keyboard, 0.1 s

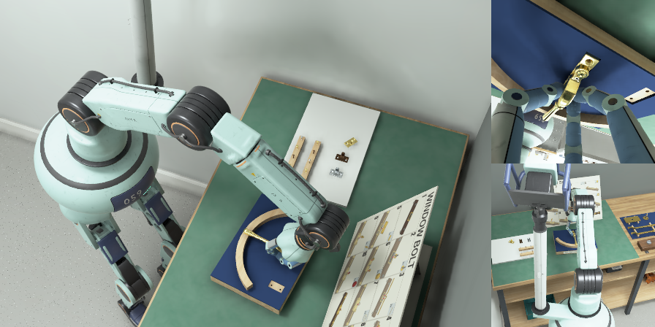R 47 1495 746, -38 90 22, -52 -1 -86, 6, tips 0 -20 146, 5 3 145, -6 4 145. Base. Camera 1550, -2 83 56, 100 2 0

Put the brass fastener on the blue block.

> w1 e4 z14 thumb 0 2 -2 index -2 -1 -3 middle 2 -1 -3
